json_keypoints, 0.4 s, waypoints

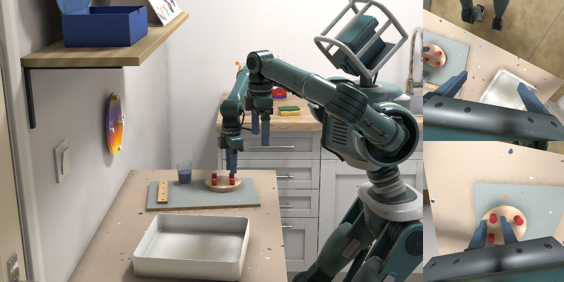R 428 -166 67, 1 0 -100, -17 99 0, 30. L 404 166 278, 0 0 -100, 0 100 0, 110. Base. Camera 778 1783 766, -14 -95 -29, -99 15 -2
{"right": {"points": [426.8, -165.7, 187.1, 432.3, -190.2, 67.2, 423.8, -140.9, 67.1]}, "left": {"points": [403.7, 165.6, 397.6, 403.8, 230.6, 277.6, 404.0, 100.6, 277.6]}, "base": [0.0, 0.0, 0.000]}

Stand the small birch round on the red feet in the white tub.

{"right": {"points": [386.1, -173.9, 168.5, 435.9, -190.7, 57.7, 427.4, -141.5, 57.7]}, "left": {"points": [404.0, 165.5, 396.9, 404.0, 230.5, 276.8, 404.2, 100.5, 276.9]}, "base": [0.1, 0.1, 0.000]}
